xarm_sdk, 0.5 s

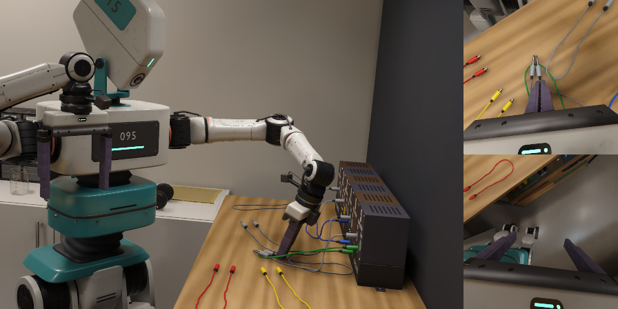R 279 -220 244, 0 0 -100, 0 -100 0, 128. L 413 335 17, -34 -8 -94, -26 97 1, 3. Base. Camera 1340 -817 552, -69 70 -18, 70 71 6
right.set_servo_cartesian([279.4, -220.3, 244.0, -180.0, 0.0, 0.0])
right.set_gripper_position(850)
left.set_servo_cartesian([413.3, 334.9, 16.8, 179.6, -20.2, -165.0])
left.set_gripper_position(18)
base.move(0.0, 0.0, 0.0)

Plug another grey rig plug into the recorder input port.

right.set_servo_cartesian([279.5, -220.3, 244.0, -180.0, 0.0, 0.0])
left.set_servo_cartesian([440.0, 346.5, 16.1, 179.6, -20.2, -165.1])
left.set_gripper_position(2)
base.move(-0.1, -0.1, 0.0)
